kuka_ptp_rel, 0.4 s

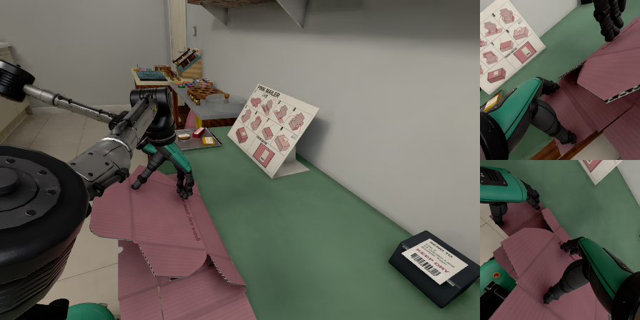R joints 65 13 -77 86 54 -88 59, 425 52 110, -45 -9 -89, 87 16 -46, 96, tips 15 -14 122, 21 106 124, 4 106 125, -13 107 122, -28 104 102. L joints 17 55 -41 104 37 -39 33, 466 221 16, 3 -14 -99, -97 21 -6, 96, tips 15 14 122, 21 -106 124, 4 -106 125, -13 -107 122, -28 -104 102. Torso joints 317. Base. Camera 375 -423 457, 43 76 -49, 89 -44 9

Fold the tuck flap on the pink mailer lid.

R: PTP_REL {A1 -0.63, A2 -2.91, A3 -0.29, A4 -9.04, A5 -0.77, A6 4.30, A7 -4.72}
R: SET_thumb({thumb_x 0.9, thumb_y 1.1, thumb_z 0.9})
L: GRIP(89.9)
